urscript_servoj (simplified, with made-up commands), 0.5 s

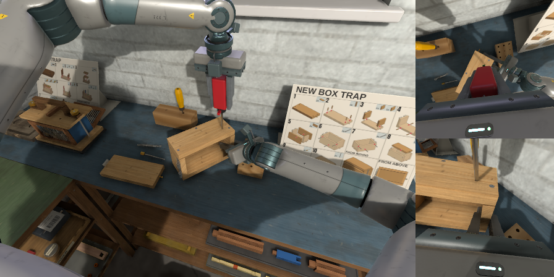R joints 68 42 -90 108 34 -29 43, 687 -40 39, 55 64 -53, 75 -66 -2, 19. L joints 115 8 -107 81 -68 79 -118, 653 -33 258, 9 -2 -100, -9 -100 1, 42. Torso joints 712. Base. Camera 131 -166 636, 67 24 -70, 30 -95 -4
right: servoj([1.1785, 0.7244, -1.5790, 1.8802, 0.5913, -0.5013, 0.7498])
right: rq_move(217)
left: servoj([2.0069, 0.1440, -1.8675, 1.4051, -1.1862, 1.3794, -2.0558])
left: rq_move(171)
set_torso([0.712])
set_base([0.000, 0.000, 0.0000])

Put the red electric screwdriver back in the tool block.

right: servoj([1.1657, 0.7166, -1.5695, 1.8811, 0.5673, -0.5227, 0.7596])
right: rq_move(255)
left: servoj([1.9958, 0.1376, -1.8483, 1.3722, -1.1790, 1.3649, -2.0692])
left: rq_move(189)
set_base([0.000, 0.000, 0.0004])
